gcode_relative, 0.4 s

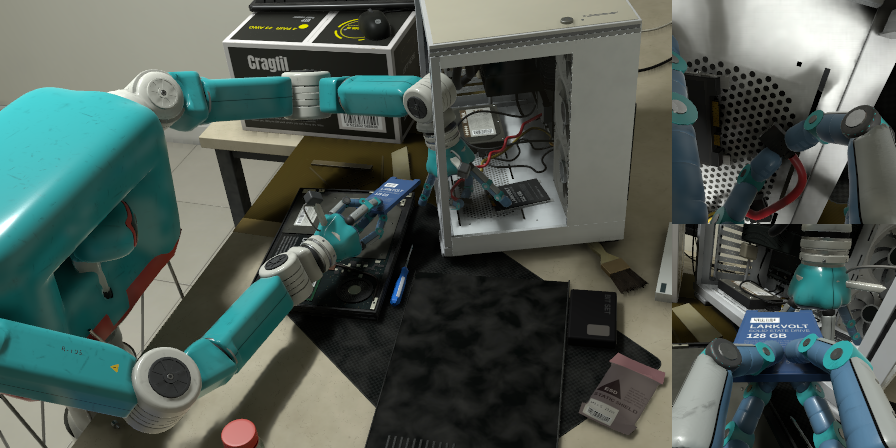R 435 316 102, 39 92 6, 81 -31 -49, 7, tips 0 -10 122, 10 0 122, 0 10 122, -10 0 122. L 556 434 43, 24 -4 -97, -16 -99 0, 9, tips 0 11 110, 84 0 118, 0 -12 111, -85 0 118. Camera 906 -751 936, -37 72 -59, 92 36 -14

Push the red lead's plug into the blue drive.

T1 G91 G1 X0.0 Y0.0 Z0.0 A0.0 B0.0 C0.0 S0.0
T2 G91 G1 X-9.1 Y11.5 Z25.7 A-0.1 B0.0 C-8.7 S0.0
T2 M100 (thumb) 0.0 5.9 4.1
T2 M100 (index) -2.7 0.0 0.7
T2 M100 (middle) 0.0 -7.5 7.2
